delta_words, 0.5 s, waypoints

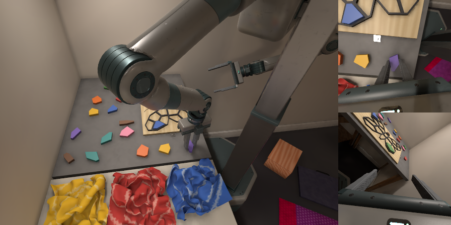R 300 634 959, -91 41 3, -27 -66 71, 128. L 129 684 507, 0 100 0, 92 0 39, 31. Base. Camera 691, 3 69 72, 100 -5 0

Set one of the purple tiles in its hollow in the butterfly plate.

L left 26 up 44 away 41 ccw 20 close 6 B500500500
